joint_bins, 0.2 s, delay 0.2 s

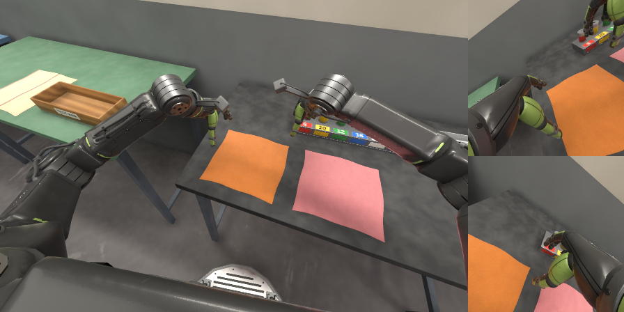R joints 74 33 -72 101 -140 84 -105, 574 -107 137, 9 10 -99, 98 -18 7, 76, tips 15 2 125, 24 92 126, 7 92 126, -10 40 65, -22 40 58. L joints 53 41 -47 114 47 -80 47, 511 126 131, 3 -18 -98, -98 20 -6, 96, tips 15 12 123, 24 -106 124, 7 -106 125, -10 -41 66, -22 -39 60. Torso joints 429. Base. Head 10 52. Camera 98 13 541, 60 10 -79, 17 -99 0

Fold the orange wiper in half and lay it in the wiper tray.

121 125 128 153 121 145 149 255 128 125 127 128 133 127 128 131 128 128 128 128 128 127 129 128 128 128 128 128 128 128 255 128 128 128 128 128 128 128 128 128 128 128 128 128 128 128 128 128 128 128 128 128
